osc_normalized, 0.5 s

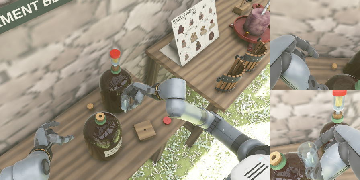R 550 31 328, 4 67 -74, 97 -20 -12, 18, tips 16 23 124, 26 70 125, 6 45 64, -13 42 57. L 565 297 337, 17 -70 -69, -93 -35 14, 41, tips 16 -7 124, 27 -85 125, 6 -44 75, -13 -40 67. Camera 159 298 1104, 45 -35 -82, -55 -83 5

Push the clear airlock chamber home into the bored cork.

[0.060, 0.200, 0.387, 0.006, -0.001, -0.038, 0.95, 0.000, 0.000, 0.000, 0.000, 0.000, 0.000, 0.000, 0.000, 0.000, 0.000, 0.000, 0.000, 0.000, 0.000, 0.000, 0.000, 0.000, 0.000, 0.16, 0.000, 0.000, 0.000, 0.000, 0.000, 0.000, 0.000, 0.000, 0.000, 0.000, 0.000, 0.000]
